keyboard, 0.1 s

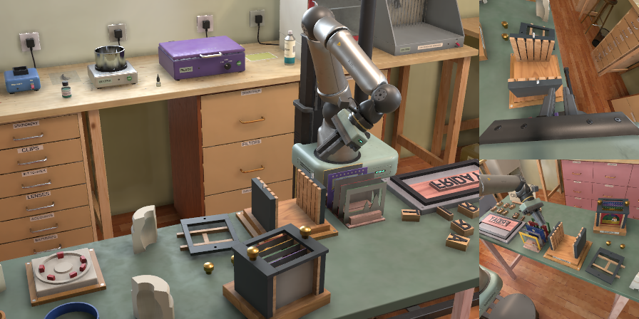R 222 738 1560, -70 71 5, -25 -31 91, 14. Base. Camera 934, 0 44 90, 100 1 0

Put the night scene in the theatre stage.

> d24 f5 w3 k4 q2 j2
